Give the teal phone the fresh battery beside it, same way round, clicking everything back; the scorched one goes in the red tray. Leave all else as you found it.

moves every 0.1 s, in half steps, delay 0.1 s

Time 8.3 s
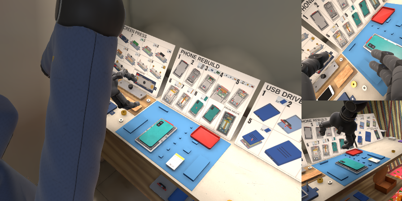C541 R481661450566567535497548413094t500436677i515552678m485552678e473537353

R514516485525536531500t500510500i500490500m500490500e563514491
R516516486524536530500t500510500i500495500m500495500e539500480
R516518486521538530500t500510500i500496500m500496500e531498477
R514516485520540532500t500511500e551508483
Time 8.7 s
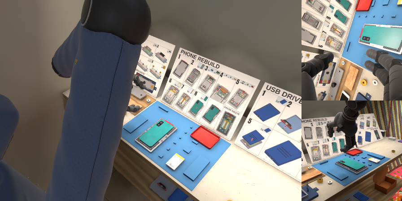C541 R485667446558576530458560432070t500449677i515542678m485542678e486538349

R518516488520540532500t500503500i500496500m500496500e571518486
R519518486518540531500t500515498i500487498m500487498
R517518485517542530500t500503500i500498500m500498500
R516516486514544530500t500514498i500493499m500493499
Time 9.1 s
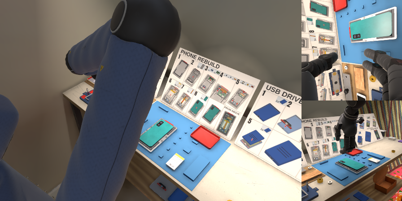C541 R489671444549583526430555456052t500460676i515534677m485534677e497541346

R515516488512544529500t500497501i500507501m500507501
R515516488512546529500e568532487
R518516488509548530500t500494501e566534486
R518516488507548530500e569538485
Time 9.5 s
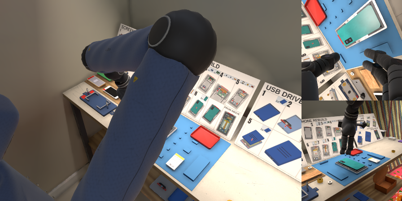C541 R493675440537591520409539490056t500460677i515539678m485539678e513548343

R518518488505548529500
R518518488502548527500
R518518488500548526500
R516518486498550525500
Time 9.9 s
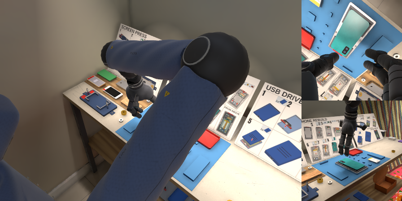C541 R497679437522597511405518526059t500459677i515540678m485540678e527556340

R515516488496548524500e553544489
R514516490495544523500e547540490
R513512491494538520500
R509510494493530515500
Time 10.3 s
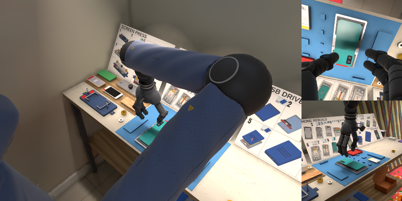C541 R500684435507600504419503558059t500459677i515540678m485540678e539565337

R506508494495522508500
R502502497497514505500
hold
R498500499499502502500
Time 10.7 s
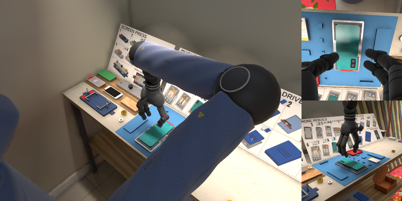C541 R502685434500600500428500569059t500459677i515540678m485540678e544570336

hold
hold
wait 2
R496496500
R494496501
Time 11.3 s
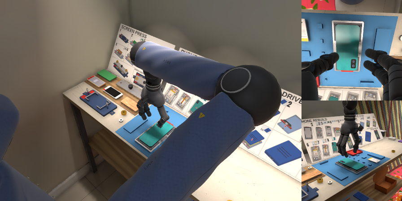C541 R502686433500600500428500570059t500459677i515540678m485540678e545571336

R494496501
hold
hold
R498502499
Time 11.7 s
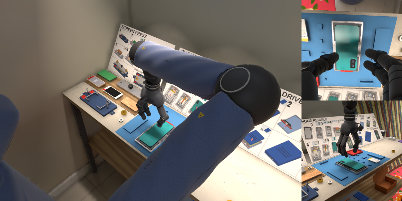C541 R501685434500600500428500570059t500459677i515540678m485540678e544571337

R505518496
R510534495501498498500
R515544495e518524502
R512544496500498500500e516522501
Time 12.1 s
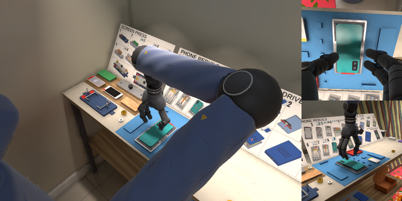C541 R503691433500600500428500569059t500459677i515540678m485540678e546573337

R507538497
R501530498
R497518501
R497510501
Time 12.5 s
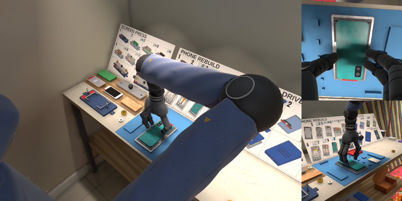C541 R505699432500600500427500569059t500459677i515540678m485540678e549578339

R496506500
R497506498
hold
R497500501
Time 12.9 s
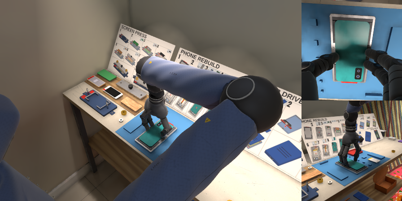C541 R505701432500600500427500569058t500459677i515540678m485540678e549579339

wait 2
R498502499
hold
R497502501
Rt500499500
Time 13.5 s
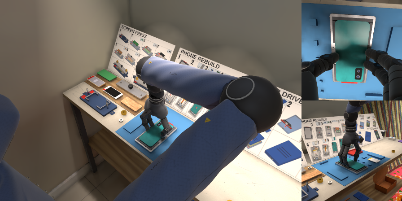C541 R505701432500600500427500569059t500459676i515540678m485540678e549579339

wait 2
R498500499t500504500m500495500
R498498499
Rt500505500
R497498501t500505500m500495500
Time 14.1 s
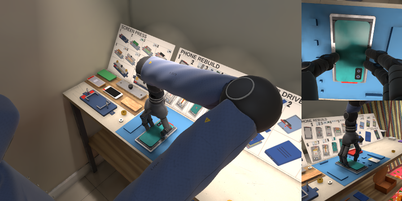C541 R505701432500600500427500569057t500460676i515540678m485539678e549579339

Rt500505500m500495500
R498500499t500501500m500495500
Rt500499500m500494500
hold
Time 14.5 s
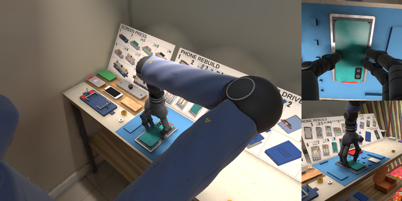C541 R505701432500600500427500568053t500463677i515540678m485538679e549579339

hold
Rm500494499
Rm500494499
hold
Rt500501500i500499500m500498500
Rt500513497i500490498m500489497
Rt500525492i500480495m500480494
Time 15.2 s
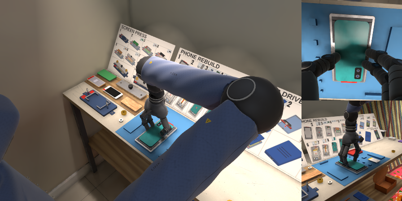C541 R505701432500600500427500568053t500462677i515540678m485536678e550579339

R498500499t500534487i500475493m500472491
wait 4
R498498499
R498494499
R498490499
R498488499
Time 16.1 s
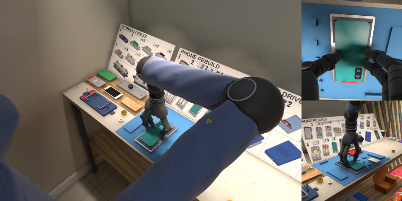C541 R505701432500600500427500568050t500463676i515536677m485536678e550579338

R497490501
R497496501
R497496501
hold
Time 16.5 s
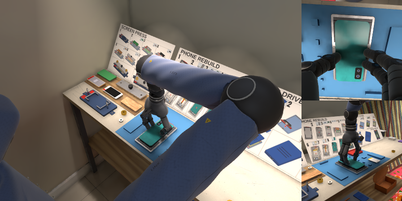C541 R505699432500600500427500569050t500463676i515536677m485536678e549578338

hold
R497496501
hold
R497496501
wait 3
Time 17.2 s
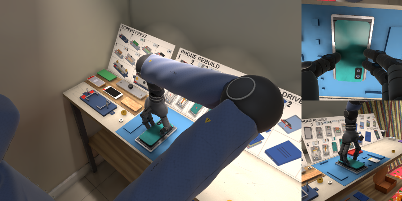C541 R505699432500600500427500569050t500463676i515536677m485536678e549578338

R498492499
R494486501
R485474509
R471468519e479484515
R447476535e466486538
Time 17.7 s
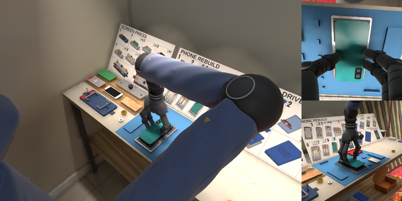C541 R503695434500600500427500568050t500463676i515536677m485536678e546575339

R424488551e458498561
R416498560e453506572
R419504555e454508568
R436510540e468512553
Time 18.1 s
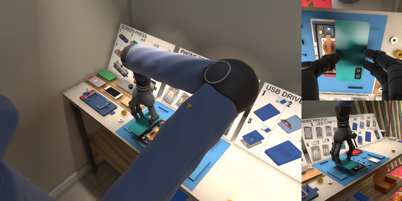C541 R490693443500600499427501569050t500463676i515536677m485536678e538575351

R457514527e483516537
R480512513e495514518
hold
hold
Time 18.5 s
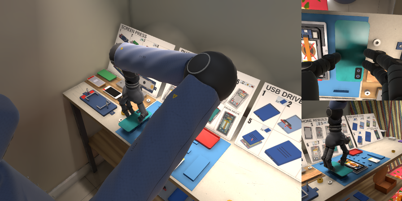C541 R480696450500600499427501569050t500463676i515536677m485536678e533577359

hold
R497512501
R496526500
R496530500502500501500
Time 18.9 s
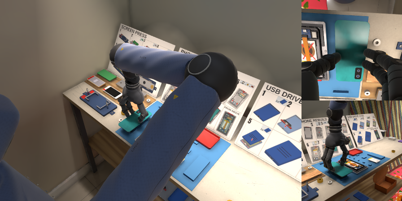C541 R480697450500600500427500569050t500463676i515536677m485536678e533578360

R497522501
R498516499
R496510500
R497508501
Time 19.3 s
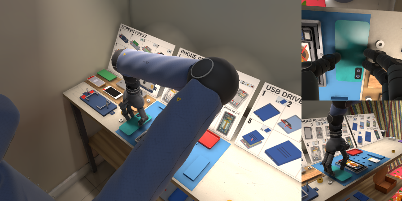C541 R480703450500600500427499569050t500463676i515536677m485536678e535581361

R498506499
R498504499
hold
hold
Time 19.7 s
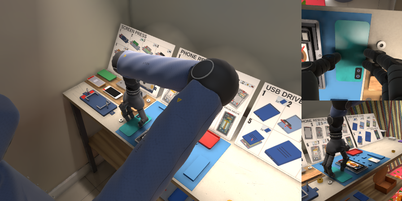C541 R480704450500600501427499569050t500463676i515536677m485536678e535582361

R497500501t500530490i500480495m500475493
R497498501t500515496i500491498m500488497
Rt500497499i500503500m500503499
Rt500491500i500508500m500508499
Rt500489501i500509501m500509500
Rt500491501
Rt500497500i500503500m500503500
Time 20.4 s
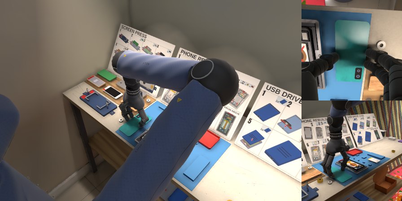C541 R480704450500600500427499569063t500457676i515542678m485542678e535582362

R498496499
R498490499
R498482499e492488497
R498470499
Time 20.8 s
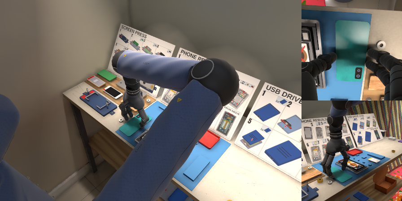C541 R480704450500600501427499569068t500454676i515545678m485545678e535582361

R500458496
R518454483i500499500
R538456467
R555474452e531484444
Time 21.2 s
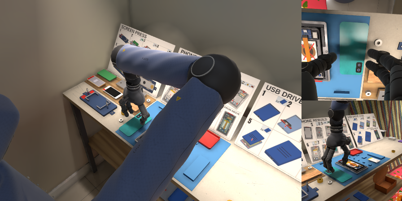C541 R482696448500600501427499569068t500454676i515545678m485545678e535577356

R565492447
R566498445498500499500
R562500447
R548502459e529502455
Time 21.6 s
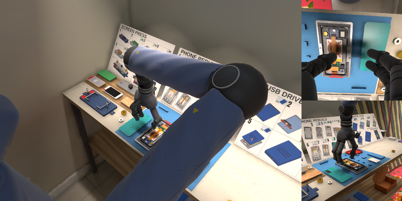C541 R496693437500600501427499568068t500454676i515544678m485545678e544575342

R533506471e520502470
R514504485
hold
hold
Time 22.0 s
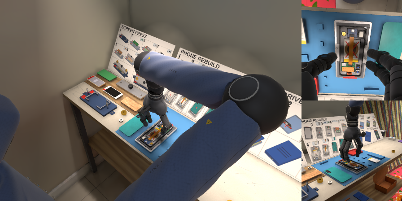C541 R504694430500600500427499568068t500454676i515544678m485545678e549575335

hold
Ri500501500
Rt500493502i500507502m500506502
Rt500478505i500520504m500520504
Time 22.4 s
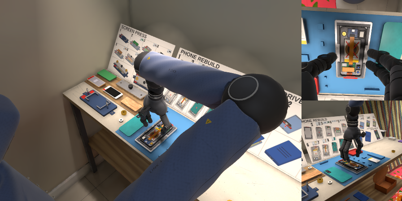C541 R504694430500600500427500569068t500454676i515545678m485545678e549575335

Rt500467503i500536502m500536502
Rt500466499i500536499m500536499
Rm500524497
Rt500486497i500513497m500513497
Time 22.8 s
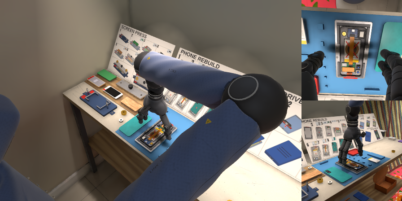C541 R504694430500600500427500569141t500418679i515582681m485582680e548575335

Rt500491497
Rt500495498
Rt500503499i500500498m500499498
Rt500507501i500491502m500490502
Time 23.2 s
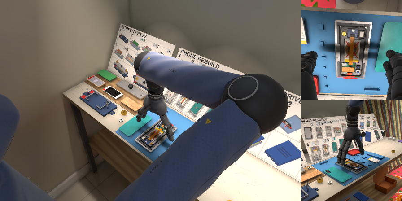C541 R504694430500600500427500569152t500408676i515590678m485590678e548575335

Rt500531509i500474507m500474507
Rt500533508i500474506m500474506
Rt500534507i500473505m500474505
Rt500529502i500473502m500473502
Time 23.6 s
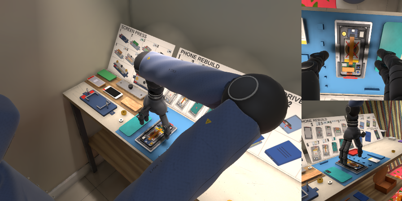C541 R504694430500600500427500569098t500442685i515563684m485562684e548575335

Rt500522500i500473500m500473500
Rt500517498i500474498m500474498
Rt500513497i500477497m500477497
Rt500513495i500482496m500482496
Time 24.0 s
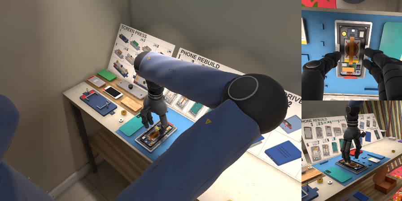C541 R504694430500600500427500569042t500466684i515531684m485531684e548575335

Rt500513494i500486495m500486495
Rt500512494i500491496m500491496
Ri500495497
Rt500489497i500515497m500515497
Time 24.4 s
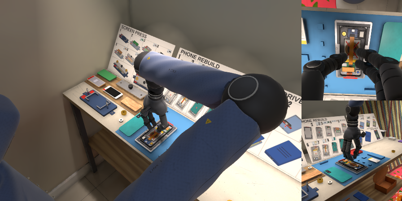C541 R504694430500600500427500569014t500481677i515517679m485517679e548575335

R497504501t500483490i500517481m500517481
R497510501t500485484
R498512499t500492484i500507486m500507486
R498512499t500501490i500496496m500496496
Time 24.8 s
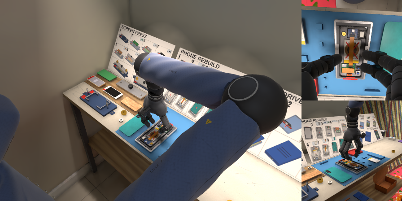C541 R504696430500600500427500569042t500466666i515531662m485531662e549576336

R497512501i500487499m500487499
R497512501t500503499i500488500m500488500
R498512499t500506500i500494500m500494500
R498512499t500510500i500495500m500495500
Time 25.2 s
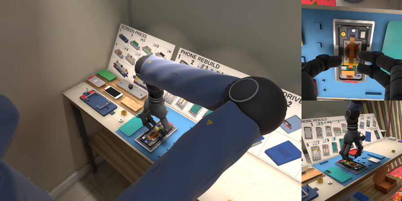C541 R504699430500600500427500569030t500469659i515522660m485521660e550578337

R496512500t500502499i500498499m500498499
R496512500t500507496i500492497m500492497
R497512501t500503500i500498500m500498500
R498512499t500504501
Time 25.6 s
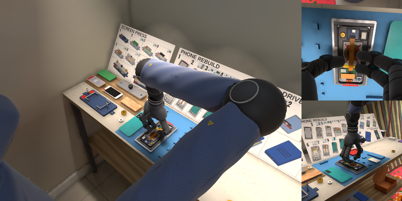C541 R504702430500600500427500569017t500476657i515517659m485516659e551580337

R498512499t500503502
R497512501t500505498i500496499m500496499e502506504
R497508501t500511494i500491496m500491496
R497506501t500501500i500501500m500501500
